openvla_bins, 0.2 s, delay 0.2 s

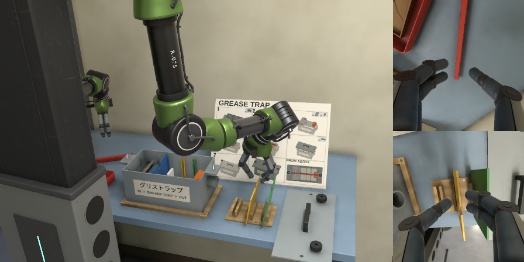R 192 141 1334, 7 83 55, 94 13 -32, 22, tips 0 -20 145, 12 19 146, -12 19 146. L -368 1 1710, 7 94 34, -18 -32 93, 32, tips 0 25 146, 12 -24 146, -12 -24 147. Base. Camera 831, -6 -91 -42

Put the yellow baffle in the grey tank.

129 140 134 126 128 127 27 128 130 128 128 126 128 128 126 128 128 128 128 128 128 128 66 128 128 128 128 128 128 128 128 128 128 128 128
